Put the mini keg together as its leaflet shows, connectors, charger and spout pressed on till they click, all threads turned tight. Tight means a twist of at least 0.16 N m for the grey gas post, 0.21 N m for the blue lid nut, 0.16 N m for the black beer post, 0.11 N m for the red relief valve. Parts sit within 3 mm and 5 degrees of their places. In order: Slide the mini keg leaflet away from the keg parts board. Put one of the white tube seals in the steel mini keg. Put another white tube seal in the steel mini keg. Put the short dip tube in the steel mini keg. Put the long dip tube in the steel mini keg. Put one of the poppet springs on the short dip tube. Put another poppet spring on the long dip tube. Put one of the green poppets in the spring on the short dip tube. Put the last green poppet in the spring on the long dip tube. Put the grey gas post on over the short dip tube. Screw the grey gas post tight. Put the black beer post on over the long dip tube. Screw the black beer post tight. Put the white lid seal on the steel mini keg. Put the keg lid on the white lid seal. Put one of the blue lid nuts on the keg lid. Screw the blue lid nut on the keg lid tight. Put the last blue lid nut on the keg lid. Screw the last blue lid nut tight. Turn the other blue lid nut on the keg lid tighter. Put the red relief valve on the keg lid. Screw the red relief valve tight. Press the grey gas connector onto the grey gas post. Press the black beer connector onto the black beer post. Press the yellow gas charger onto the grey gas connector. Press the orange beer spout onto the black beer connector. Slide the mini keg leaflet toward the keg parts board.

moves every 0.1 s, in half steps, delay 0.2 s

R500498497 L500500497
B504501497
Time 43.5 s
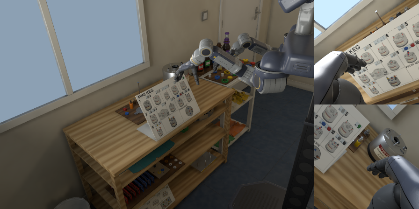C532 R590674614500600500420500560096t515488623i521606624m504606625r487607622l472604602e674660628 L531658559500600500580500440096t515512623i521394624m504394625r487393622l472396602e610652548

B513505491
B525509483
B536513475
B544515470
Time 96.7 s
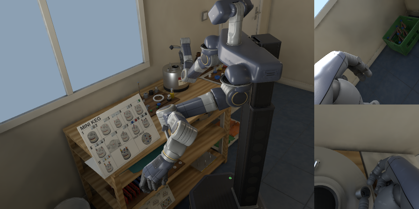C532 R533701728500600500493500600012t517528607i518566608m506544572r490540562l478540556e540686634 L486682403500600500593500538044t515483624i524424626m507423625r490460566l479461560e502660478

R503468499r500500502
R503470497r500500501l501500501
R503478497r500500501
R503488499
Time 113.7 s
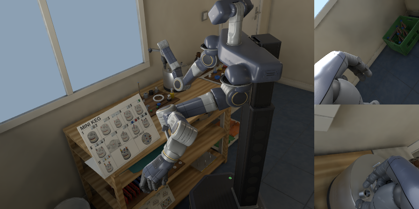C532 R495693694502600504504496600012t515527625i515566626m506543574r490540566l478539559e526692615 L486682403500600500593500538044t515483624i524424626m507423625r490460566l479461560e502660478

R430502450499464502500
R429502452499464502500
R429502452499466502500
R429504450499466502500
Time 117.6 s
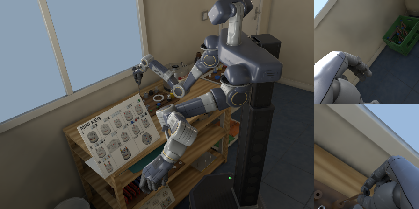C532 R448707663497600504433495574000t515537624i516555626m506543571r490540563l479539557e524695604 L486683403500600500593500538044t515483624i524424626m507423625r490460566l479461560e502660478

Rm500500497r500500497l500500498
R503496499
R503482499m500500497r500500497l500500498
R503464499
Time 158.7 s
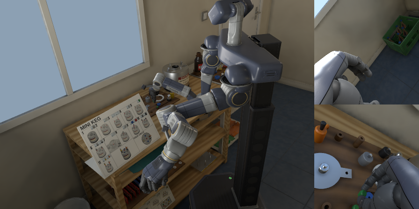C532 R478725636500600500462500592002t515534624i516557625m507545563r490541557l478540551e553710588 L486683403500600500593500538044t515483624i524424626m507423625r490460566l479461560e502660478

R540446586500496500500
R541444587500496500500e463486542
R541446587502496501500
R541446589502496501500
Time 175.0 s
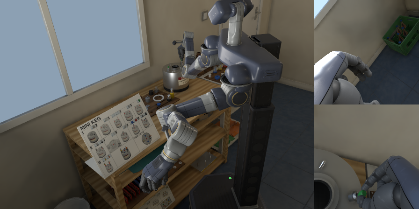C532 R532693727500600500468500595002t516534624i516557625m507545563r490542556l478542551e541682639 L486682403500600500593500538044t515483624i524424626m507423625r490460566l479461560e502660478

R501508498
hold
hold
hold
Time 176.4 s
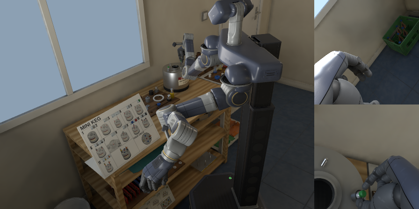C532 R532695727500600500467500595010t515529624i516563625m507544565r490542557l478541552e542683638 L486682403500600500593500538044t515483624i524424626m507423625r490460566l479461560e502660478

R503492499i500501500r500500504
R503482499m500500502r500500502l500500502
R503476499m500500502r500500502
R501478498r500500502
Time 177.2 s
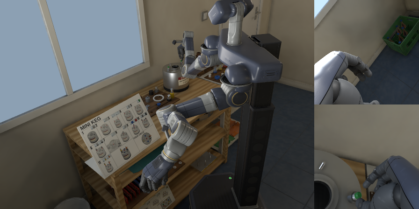C532 R532690727500600500468500595011t515529624i515566626m506544573r490541566l479540559e541681640 L486682403500600500593500538044t515483624i524424626m507423625r490460566l479461560e502660478

Rm500500501
Rt500499500i500502500m500500501
Rt499491502i500512502m499501512
Rt499477502i501525502m498513534
Rt500466499i504532499m499542546
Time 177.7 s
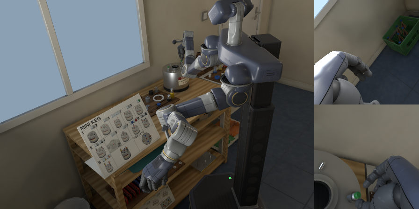C532 R533690727500600500468500595016t515526625i515570626m506543577r490541566l478539560e541681640 L486682403500600500593500538044t515483624i524424626m507423625r490460566l479461560e502660478

Rt501469497i508526497m500554537
Ri507515497m502548516
Rt500492498m502527502
Rm501511499
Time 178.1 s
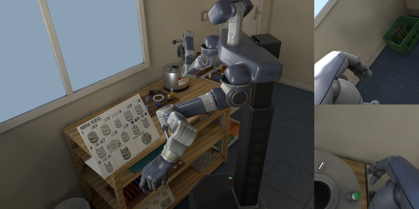C532 R533690727500600500467500595096t515489623i523605625m506600626r490541566l478539560e541681640 L486682403500600500593500538044t515483624i524424626m507423625r490460566l479461560e502660478

hold
R493496492500504500500t500511501i500492501m500491500
R473496481500510500500i500488501m500488500
R448494465500518500500t500514501i500489500m500488500
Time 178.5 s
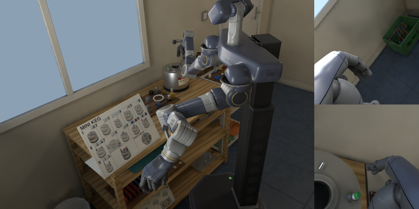C532 R532690727500600500469500595096t515490624i523603625m506604625r490541566l478539560e541681640 L486682403500600500593500538044t515483624i524424626m507423625r490460566l479461560e502660478

R425492452500528500500t500512500m500488500
R411492444500532500500t500512500i500492499m500488500
R409490440500534500500t500512500i500489500m500488500
R409492440500534500500t500505500i500488500m500490500
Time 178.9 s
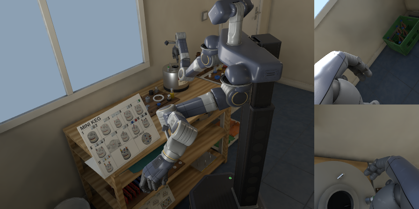C532 R514688716500600500490500600062t515509624i523588625m506585625r490541566l478539560e533684632 L486683403500600500593500538044t515483624i524424626m507423625r490460566l479461560e502660478

R410494441500534500500t500503500i500495500m500495500
R410504441500534500500t500502500i500495500m500497500
R411518444500532500500t500503500
R418540449499530502500t500501500i500499500m500498500
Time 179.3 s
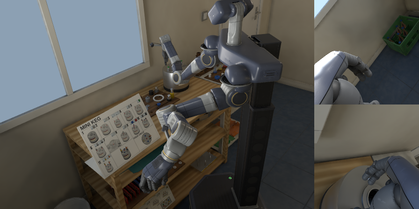C532 R496688705500600500513499599050t515514625i523579625m506578625r490541566l478539560e523684623 L486682403500600500593500537044t515483624i524424626m507423625r490460566l479461560e502660478

R430564455499526502500t500506499i500497499m500496499r500500498l501501498
R450584466500520500500t500502500i500499500m500499500r500499500l501500500
R470598480500512500500m500501500r500500501
R485602489499506502500t500498500l500500501
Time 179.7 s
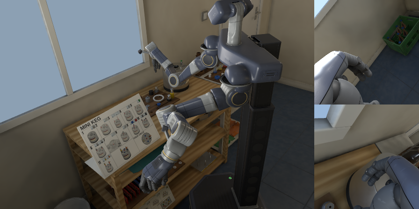C532 R481702695500600500532499595042t515518624i523576625m506575625r490540565l479539559e519685616 L486683403500600500593500537044t515483624i524424626m507423625r490460566l479461560e502660478

R495598496t500499500
R501582498
R503558499500500500500
R503532499
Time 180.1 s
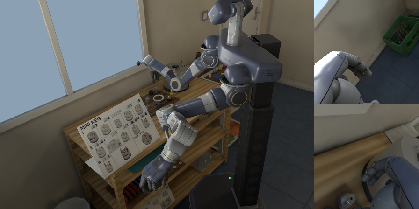C532 R478724693500600500535500594045t515517624i523576625m506577625r490541566l479539560e523690613 L486682403500600500593500538044t515483624i524424626m507423625r490460566l479461560e502660478

R503516499
R503506499
hold
hold
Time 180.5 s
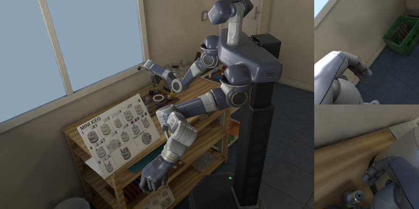C532 R478728694500600500535500594045t515517624i523576625m506577625r490541566l479539560e524691612 L486683403500600500593500538044t515483624i524424626m507423625r490460566l479461560e502660478

R502514496
R502530496
R503540497
R503538499
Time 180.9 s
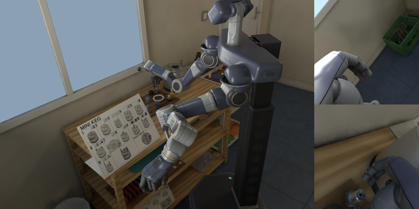C532 R478731693500600500534500594045t515517624i523576625m506577625r490541566l479539560e524692612 L486683403500600500593500538044t515483624i524424626m507423625r490460566l479461560e502660478

R503530499
R502520501
R503512499
R503504499
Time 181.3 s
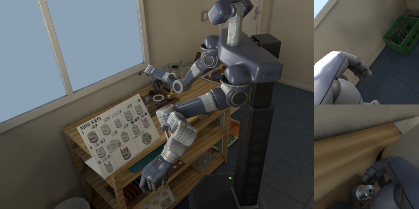C532 R478739693500600500535500594045t515517624i523576625m506577625r490541566l479539560e525692612 L486683403500600500593500538044t515483624i524424626m507423625r490460566l479461560e502660478

hold
R501500498
hold
hold
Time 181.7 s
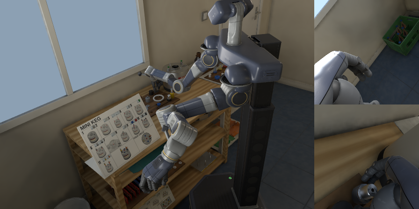C532 R478740693500600500535500594045t515517624i523576625m506577625r490541566l479539560e525693612 L486683403500600500593500538044t515483624i524424626m507423625r490460566l479461560e502660478

Rt500504500i500496500m500496500
Rt500505500i500495500m500495500
R504498502t500505500i500495500m500495500
Rt500504500i500495500m500495500
R503498499t500504500i500495500m500495500
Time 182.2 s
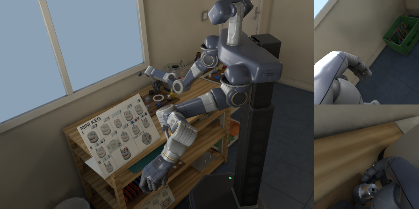C532 R478740693500600500535500594037t515520624i523572625m506573625r490541566l479539560e525693612 L486683403500600500593500538044t515483624i524424626m507423625r490460566l479461560e502660478

Rt500504500i500495500m500495500
Rt500501500i500499500m500499500
Rt500507499i500497499m500497499r500500499l500500499
Rt501514497i499494498m500495498r500500497l500500497
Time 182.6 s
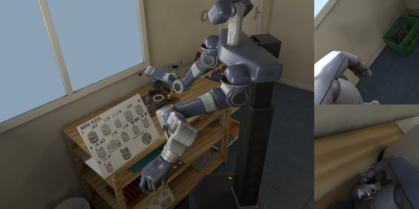C532 R479739693500600500535500594031t515522625i524568626m506569626r490541566l479539560e525693612 L486683403500600500593500538044t515483624i524424626m507423625r490460566l479461560e502660478

Rt501518495i499492498m500492497l501500497
Rr500500497
Rt501517496i499491498m500491497r500500497l501501498
Ri499490498l501501498
Rr500500497l500500498
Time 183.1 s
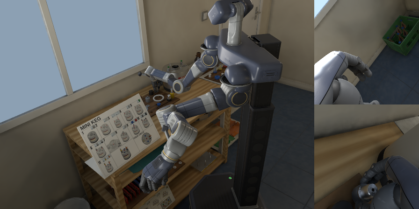C532 R479740693500600500535500594029t515525624i524568625m507568625r490540562l479540556e525693612 L486683403500600500593500538044t515483624i524424626m507423625r490460566l479461560e502660478

Rl500500498
Rm499491497r500501497l500500498
hold
Rt502518495r500501497l500501498
hold
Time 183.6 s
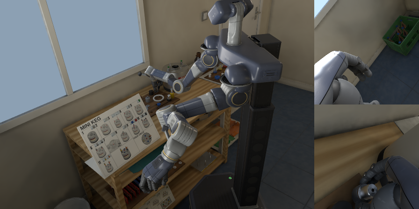C532 R479740693500600500535500594028t515524624i524567626m506568625r490541558l479540553e525693612 L486683403500600500593500538044t515483624i524424626m507423625r490460566l479461560e502660478

hold
R503476499r500501499l500501499
R503450499
R503420499500494500500
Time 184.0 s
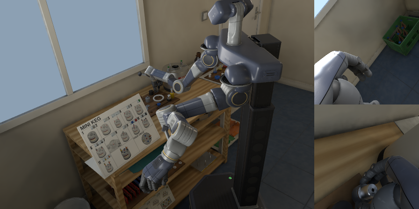C532 R479736693500600500535500594028t515524624i524567626m506568625r490542556l478542551e525693612 L486682403500600500593500538044t515483624i524424626m507423625r490460566l479461560e502660478

R506402501500488500500
R510398502500480500500
R514408502500472500500
R514432502500468500500
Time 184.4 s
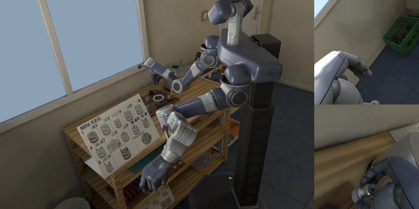C532 R480719694500600500526500597028t515524624i524567626m506568625r490542556l478542551e524691612 L486683403500600500593500538044t515483624i524424626m507423625r490460566l479461560e502660478

R514456502500466500500
R516470503500464500500
R518476504500464500500
R516478503500464500500
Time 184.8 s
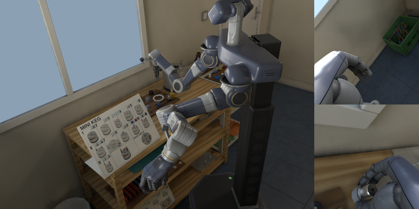C532 R483707694500600500497500600028t515524624i524567626m506568625r490542556l478542551e526692613 L486683403500600500593500538044t515483624i524424626m507423625r490460566l479461560e502660478

R516480503500464500500
R516478503500464500500
R516478503499464502500
R514478502499464502500
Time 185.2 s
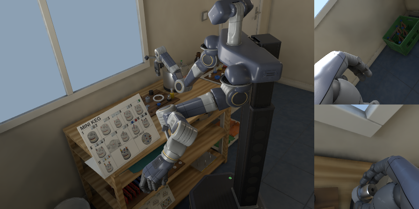C532 R486703695500600501473500596028t515524624i524567626m506568625r490542556l478542551e529694615 L486683403500600500593500538044t515483624i524424626m507423625r490460566l479461560e502660478

R516478503500466500500
R516478503500466500500
R516478503500464500500
R516478503500464500500
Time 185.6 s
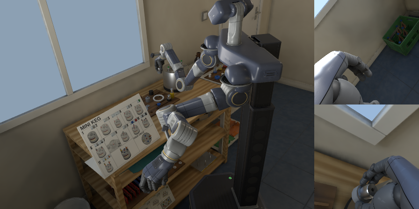C532 R489698696500600500446500584028t515524624i524567626m506568625r490542556l478542551e531693619 L486682403500600500593500538044t515483624i524424626m507423625r490460566l479461560e502660478

R516478503500464500500
R516478503499464502500
R516480503499464502500
R516480503500464500500
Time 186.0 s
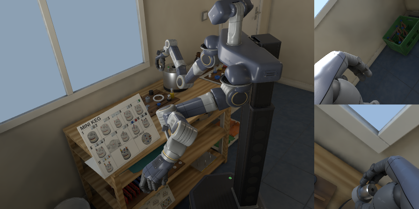C532 R492694697500600500425500566028t515524624i524567626m506568625r490542556l478542551e532690624 L486682403500600500593500538044t515483624i524424626m507423625r490460566l479461560e502660478

R514478502500464500500
R514478502500466500500
R517478501500466500500
R517478501500464500500
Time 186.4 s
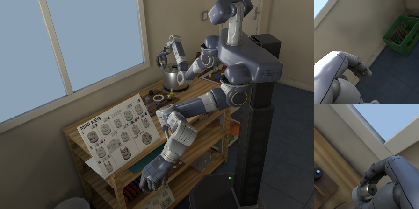C532 R494690698500600500411500546028t515524624i524567626m506568625r490542556l478542551e533686630 L486682403500600500593500538044t515483624i524424626m507423625r490460566l479461560e502660478

R516478503500464500500
R516478503500464500500
R514478502499466502500
R514478502499466502500
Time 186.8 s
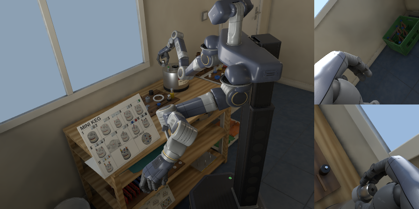C532 R498685699500600501401500517028t515524624i524567626m506568625r490542556l478542551e535680637 L486682403500600500593500538044t515483624i524424626m507423625r490460566l479461560e502660478

R517478501500464500500
R517478501500464500500
R515478500500464500500
R514476502500464500500
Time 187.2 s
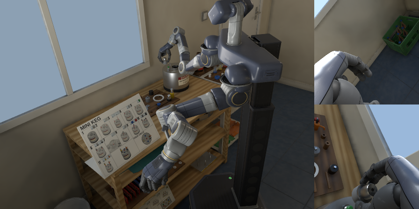C532 R501681700500600500401500490028t515524624i524567626m506568625r490542556l478542551e537673644 L486682403500600500593500538044t515483624i524424626m507423625r490460566l479461560e502660478

R514476502500466500500e532464532
R514480502500466500500e551468537
R519492502500466500500e553470533
R515522500499472502500e535488516
